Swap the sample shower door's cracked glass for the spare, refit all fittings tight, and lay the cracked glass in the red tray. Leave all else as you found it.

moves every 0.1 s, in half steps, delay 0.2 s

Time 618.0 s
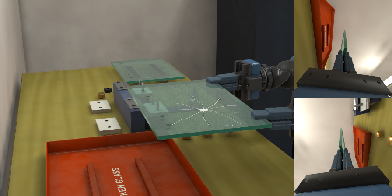C517 R538577523406500467500600500008e657541578 L552578458400500492500400500008e681541462

B504524499
B503517499
B502509499
hold
hold
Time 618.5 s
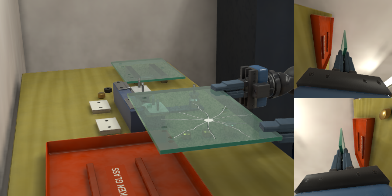C517 R539577509406500467500600500008e658541562 L552578445400500492500400500008e682541446

R495494503499500502500 L495492503499500502500
R485494496499500504500 L485492496499500504500
R469496488499500504500 L469498488499500504500
R453504482500500500500 L453506482500500500500
R435508478501500498500 L438510478501498498500
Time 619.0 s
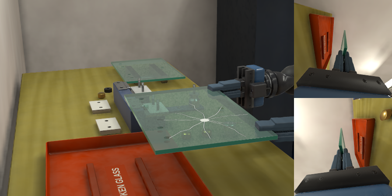C517 R536578509406501467501600500008e657541560 L549577445400501493499400500008e680541446

R428510478501500496500 L430512479500498497500
R424512480501500496500 L425512481501498496500
R427514479500500497500 L427512479500498497500
R433516482500502497500 L431514480500500497500
R438518481501502496500 L438518481501500496500
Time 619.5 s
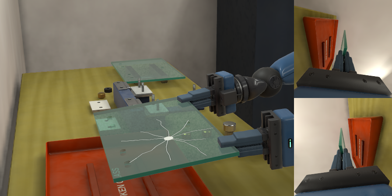C517 R516583503407511466510599503008e641543552 L530583439401511492490401498008e664543447

R438522481502500494500 L440524482502498494500
R439524484502500494500 L441526483502498494500
R448526489501500496500 L446524487501500496500
R458524492501502496500 L456524490501500496500
R475518496501502496500 L474518494501500496500
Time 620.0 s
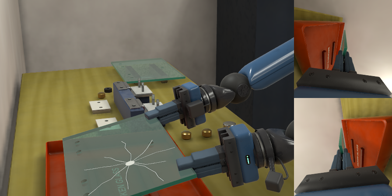C517 R498591498408522466521598505008e620540544 L512591434403521493479402495008e641540445

R491512498500500497500 L490510497500498497500
R503508500500500500500 L503506500498498499500
R506506499499500502540 L506506499499500502540
R506504499500500503540 L506504499500500503540
R506502499502500501540 L506502499499500502540
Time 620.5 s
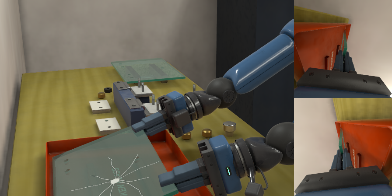C517 R492597497410529467528596506008e608536540 L506597433404529493472404494008e629536443

R503500500500500500540 L503500500500500500540
R504502501500500500532 L503498500500500500540
L503494500499500502525
hold
L504498501
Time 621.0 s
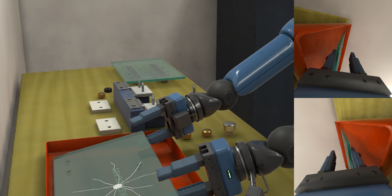C517 R492598497410528467527596506048e607535539 L506598433404528493473404494048e628535443

hold
hold
hold
hold
hold
R500500500503500493500 L500502500500498490500
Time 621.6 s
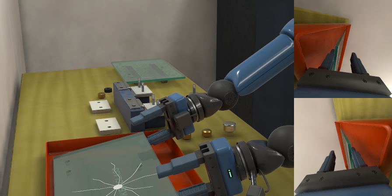C517 R493598497410528467527596506050e607535539 L506598433404528493473404494050e628536443

R498504499505498484500 L498504499499498482500
R497506497509498479500 L497506500498500477500
R496508499512498476500 L496508499499500473500
R496506499513498474500 L496506499500500472500
R497506497513498474500 L496506502500502472500
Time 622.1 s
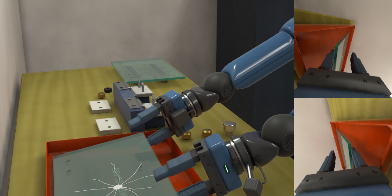C517 R492599496415541468539591512050e607535540 L506600433409541492459409495050e629536443

R498508499512500476500 L499508502501502473500
R501510498510500478500 L502510501502502476500
R506516499509500479500 L504516501502502476500
R510518500508500481500 L509520502502500476500
R514514501507500482500 L515514504502500481500
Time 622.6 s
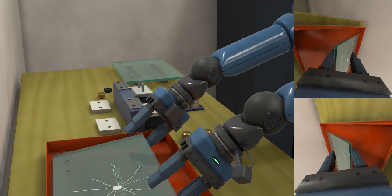C517 R492602496427563473559578521050e604534538 L505602433423563493437423495050e625534443

R517506504504500485500 L521504506501502486500
R523500506504498488500 L525498504500502490500
R526492506503498493500 L526488506499500494500
R526474506 L528470507500500497500
R526456506 L529448508
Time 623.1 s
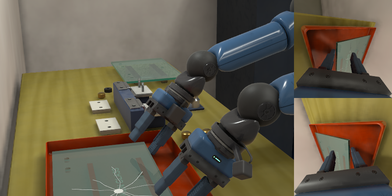C517 R496605497437574477570567526050e603533537 L510605434433574495426433494050e624534443

R533434506 L535430508
R540422511 L540422511500502500500
R544426522501500498500 L541432520500504497500
R544438535499502494500 L537448530501502496500
R543456552495502496500 L536462545506498499500
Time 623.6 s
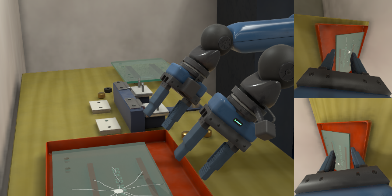C517 R506589499438575477570566526050e615538542 L520588437434575496425434495050e637539445

R544472566490504500500 L538474559509494505500
R544486576490506500500 L543484571510492503500
R539494575491506498500 L544492576510494500500
R528498558493506499500 L532496559507496501500
R517498537496504499500 L520498536506498502500
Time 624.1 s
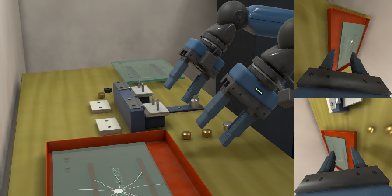C517 R518580516439575474573566520050e630542549 L531580452434575498426434488050e648541447

R507500516498502499500 L507500516
hold
hold
hold
hold
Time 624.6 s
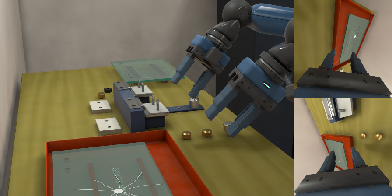C517 R521580523439574473573566516050e636542551 L535580459433574500427434485050e653542448

hold
hold
R500498497 L498500499
hold
hold
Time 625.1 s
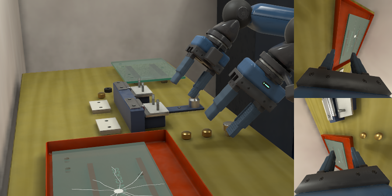C517 R521580523439574474573566516050e636542551 L535580459433574500427434485050e653542448

hold
hold
hold
B500497500
B499493500
B499488500
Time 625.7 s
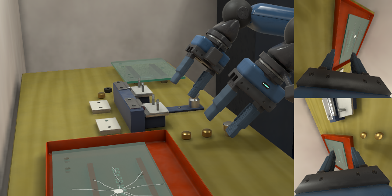C517 R521579523439574474573566516050e636542551 L535580459433574500427434485050e653542448

B499485500
B499481500
B498477500
B498473501
B497471501
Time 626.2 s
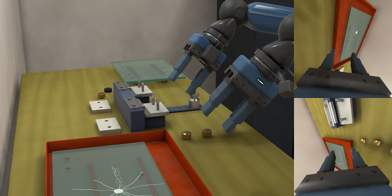C517 R520579531439574474573566516050e635542558 L533580467433574500427434485050e652542455

B497468500
B497464500
R500500503 B497461501
B497458501
B496456500
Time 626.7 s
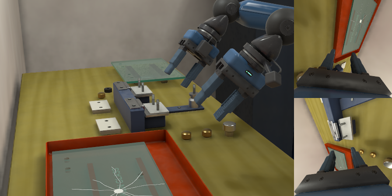C517 R518579549439574474573566516050e633542575 L531580485433574500427434484050e650542472

B496453500
B496451501
B496449501
B495448501
B495446501
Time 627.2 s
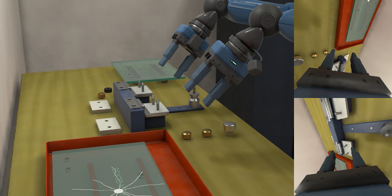C517 R515580575439574473573566516050e629542601 L528580511433574499427434484050e647542497

B496444501
B496443500
B495443500
B495442501
B495442501
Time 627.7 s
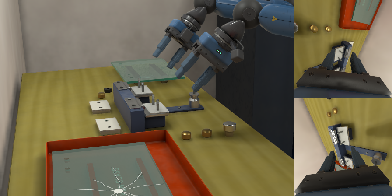C517 R510580605439574473573566516050e625542631 L524580541433574499427434484050e643542528

B495442501
B495442501
B495442501
B495443501
B496444501
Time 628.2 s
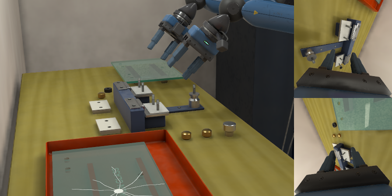C517 R506579637439574473573566516050e621542663 L520580573433574499427434484050e639542560

B496446500
B496447500
B495449501
B496451501
B496453501
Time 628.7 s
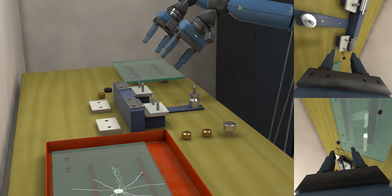C517 R502580668439574473573566517050e617542694 L516580604433574499427434484050e635542591

B496454501
B496457500
B497460500
B497464500
B497467501
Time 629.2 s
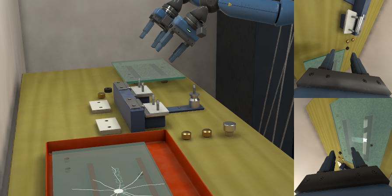C517 R498580693439574473573566517050e613542720 L513580629433574498427434484050e631542617

B498470501
B498473500
B498476500
B498480500
B499484500
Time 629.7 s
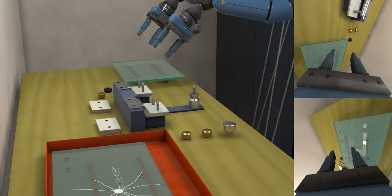C517 R496580710439574472573566517050e610542738 L510580646433574498427434483050e629542635

B499487500
B499491501
B499495500
hold
hold
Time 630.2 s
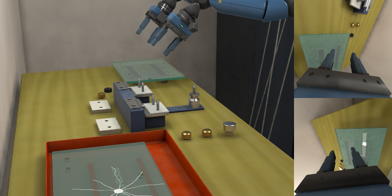C517 R495580717439574472573566517050e609542747 L509580653433574498427434483050e628542644

hold
hold
hold
hold
R507504503501502506472 L509502505502504507472
